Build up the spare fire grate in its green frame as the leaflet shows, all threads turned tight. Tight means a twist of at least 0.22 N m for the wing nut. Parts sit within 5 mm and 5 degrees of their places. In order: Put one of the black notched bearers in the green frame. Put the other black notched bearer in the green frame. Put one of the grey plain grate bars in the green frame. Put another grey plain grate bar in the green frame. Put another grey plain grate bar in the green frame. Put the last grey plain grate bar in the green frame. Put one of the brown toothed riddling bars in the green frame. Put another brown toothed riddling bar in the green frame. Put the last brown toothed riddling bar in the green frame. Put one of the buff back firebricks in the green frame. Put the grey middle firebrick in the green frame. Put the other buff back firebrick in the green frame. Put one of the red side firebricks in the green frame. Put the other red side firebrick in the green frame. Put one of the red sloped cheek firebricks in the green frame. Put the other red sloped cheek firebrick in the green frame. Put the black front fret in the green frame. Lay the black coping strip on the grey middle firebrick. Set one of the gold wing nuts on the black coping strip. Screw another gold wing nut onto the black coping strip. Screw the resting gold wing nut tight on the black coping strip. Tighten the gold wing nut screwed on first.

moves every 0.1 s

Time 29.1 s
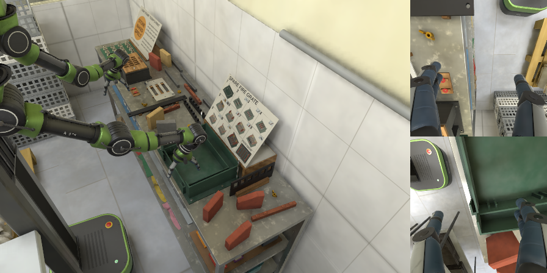C545 R474782473500600500592500539126t500425646i512574647m488574647e418696442 L359782632500600500408500461126t500575645i512426647m488426647e337708563

R499499498t500501500i500499500m500499500 L499499498t500499500i500501500m500501500
R501496500500502499500t500509500i500491500m500491500 L501498499501498500500t500491500i500509500m500509500
R505492503501505497500t500512500i500488500m500488500 L503498500503496499500t500488500i500512500m500512500
R514485505501511494500t500511500i500489500m500489500 L509497501508491498500t500489500i500511500m500511500
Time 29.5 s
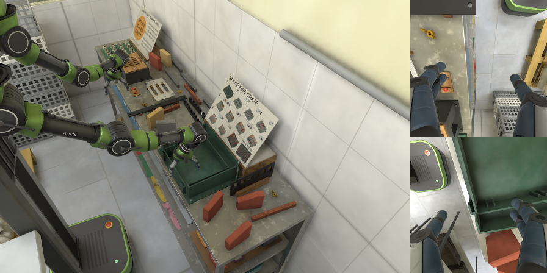C545 R476780474502600500593498536112t500435646i512564647m488564647e418695442 L359781632500600502409501458113t500566646i512436647m488436647e337708563

R522477504502519491500t500510499i500490499m500490499 L516495502512487497500t500489500i500511500m500511500
R529471498502528489500t500511500i500489500m500489500 L526492501516482495500t500489500i500511500m500511500
R529469490503535489500t500511500i500489500m500489500 L534489499519478494500t500489500i500511500m500511500
R528471482504540490500t500512500i500488500m500488500 L537487495520475493500t500489500i500511500m500511500
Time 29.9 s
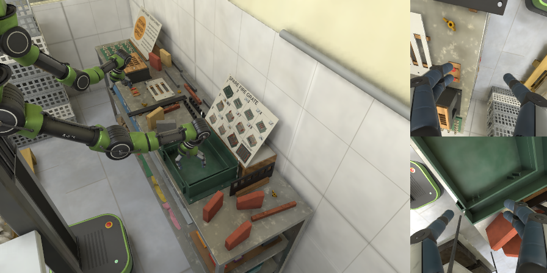C545 R486771474514599500599486504088t500447646i512552647m488552647e418698439 L369779634503598521421515441088t500553646i512448647m488448647e338710558

R526475477506543490500t500511500i500489500m500489500 L538484491519474492500t500489500i500511500m500511500
R522479475507545492500t500511500i500489500m500489500 L536483488517474491500t500489500i500511500m500511500
R517485474508546494500t500511500i500488500m500488500 L534483486516473489500t500489500i500511500m500511500
R506496473508547500500t500512500i500488500m500488500 L530483486516472488500t500489500i500512500m500512500
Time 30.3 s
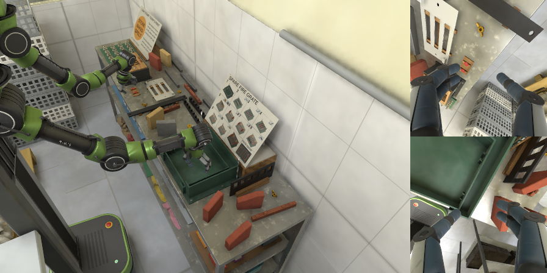C545 R494764466522598498585480452061t500460646i512538647m488538647e415704431 L381774631503591542445537425063t500540646i512461647m488461647e339714551

R495510471508547506500t500512500i500488500m500488500 L527483486515472486500t500493500i500507500m500507500
R484520472508545512500t500512500i500488500m500488500 L523482487514471484500t500493499i500505499m500505499
R480524475507541514500t500506500i500496500m500496500 L519483486512470483500t500496500i500504500m500504500
R480521481506533513500t500508498i500494499m500494499 L514484484510468482500t500494499i500505499m500505499
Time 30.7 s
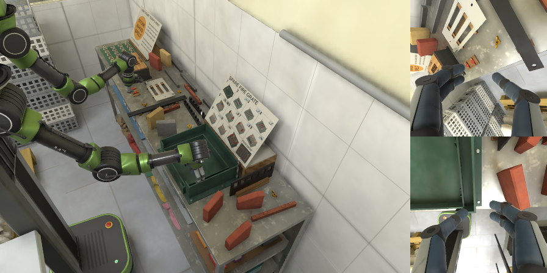C545 R489771457507600498551494414039t500472646i512528647m488528647e410709423 L389768627500582557481556419048t500533646i512468647m488468646e338718543

R484515487504523510500t500504500i500496500m500496500 L509484482508466481500t500487497i500511498m500511498
R490508493503514506500t500507498i500494499m500494499 L504485480505465480500t500496500i500502500m500502500
Rt500513496i500489497m500489497 L499486479502464479500t500502501
Rt500502500i500498500m500498500 L495487479500464478500i500496501m500496501
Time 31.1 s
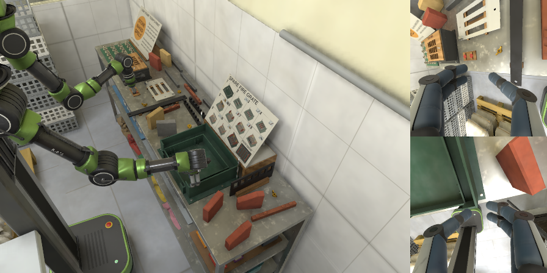C545 R486774454500600500536500407025t500479644i512522646m488522646e407711420 L391763621495579561523560424037t500527645i512472646m488472646e334721536

Rt500507499i500494499m500494499 L493488477498463477500
Rt500494503i500503502m500503502 L491489475495463477500t500502500
L489489473492462476500
L487489472489462476500
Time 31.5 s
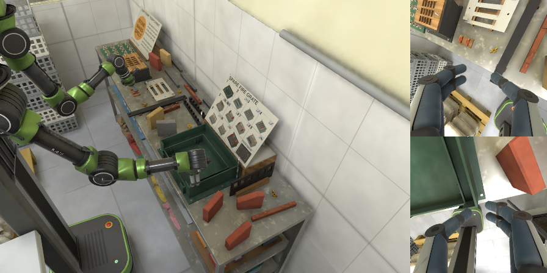C545 R486774454500600501536501407025t500479645i512521647m488521647e407711420 L388759612491585552573541445044t500531646i512470646m488470646e327725528

L487488472487462475500
Rt500499500i500501500m500501500 L488487473486464476500
L489487474486467478500
L492488478488474482500
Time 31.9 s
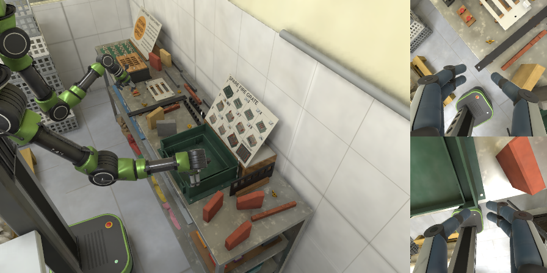C545 R486774454500600501536501407027t500477646i512522647m488522647e407711420 L385755602498594535597511477044t500531646i512470646m488470646e320727521

L496490483491482487500
L498494490494490492500
hold
hold
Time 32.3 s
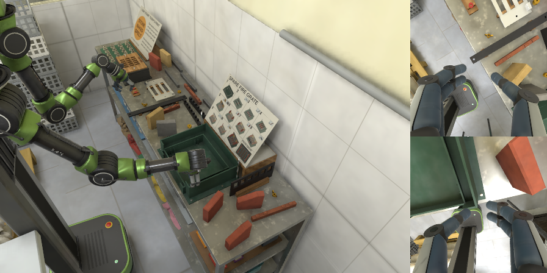C545 R486774454500600501536501407028t500477646i512522647m488522647e407711420 L384753599503596529599500489044t500531646i512470646m488470646e317727518

hold
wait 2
R497499499 L499498499
L498498499
hold
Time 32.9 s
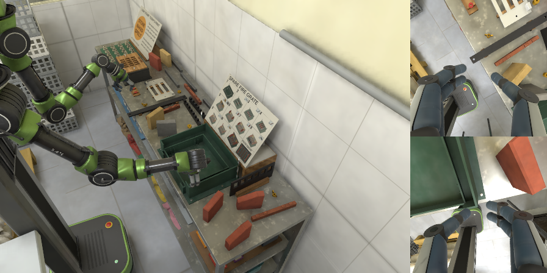C545 R485774454500600501536500407028t500477646i512522647m488522647e407712420 L384753598503596529599500489044t500531646i512470646m488470646e317727518

hold
R499499499
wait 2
B501502500
B502507501
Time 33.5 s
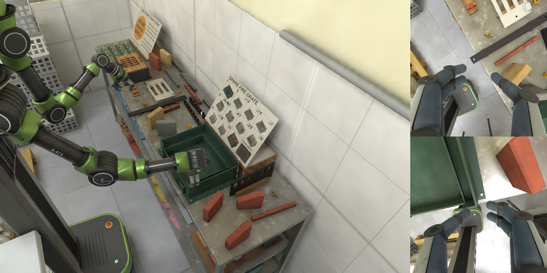C545 R485774454500600501536501407028t500477646i512522647m488522647e407712420 L384753599503596529599500489044t500531646i512470646m488470646e317727518

B505514501
B507521502
B510528503
B512535504
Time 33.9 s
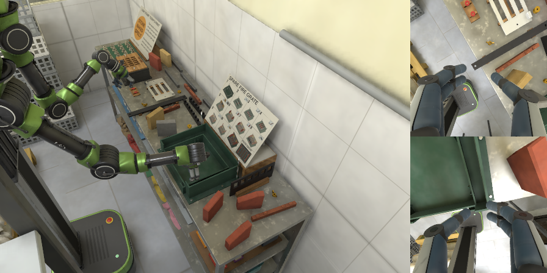C545 R485774465500600501536501407028t500477646i512522647m488522647e406712429 L382753609502596529599501490044t500531646i512470646m488470646e316727526

B514541504
B515547504
B517552504
B519557505
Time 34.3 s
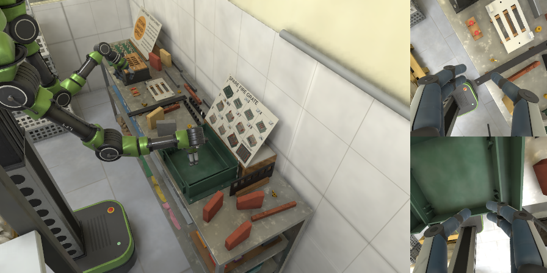C545 R483774488500600501537501407028t500477646i512522647m488522647e405712450 L379753631502596529600500491044t500531646i512470646m488470646e314727546

B521561506
B522564506
B523567506
B523570507
